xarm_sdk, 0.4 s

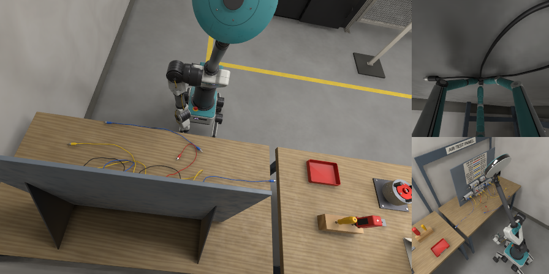R 465 -229 14, 24 -68 -69, 95 2 32, 16, tips 0 -13 198, 11 9 199, -13 8 199. Base. Camera 1122 -71 1964, -45 7 -89, -10 99 13
arm.set_servo_cartesian([465.0, -228.6, 14.2, 155.4, 40.8, 74.6])
arm.set_gripper_position(79)
arm.move_thumb(0.0, -13.4, 198.4)
arm.move_index(11.3, 9.4, 199.0)
arm.move_middle(-13.4, 7.8, 199.5)
base.move(0.0, 0.0, 0.0)

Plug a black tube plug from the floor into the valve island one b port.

arm.set_servo_cartesian([466.4, -228.7, 10.1, 155.3, 40.2, 74.6])
arm.set_gripper_position(118)
arm.move_thumb(0.0, -20.9, 201.5)
arm.move_index(18.4, 6.1, 199.9)
arm.move_middle(-13.8, 8.1, 199.7)
base.move(0.1, 0.0, 0.0)
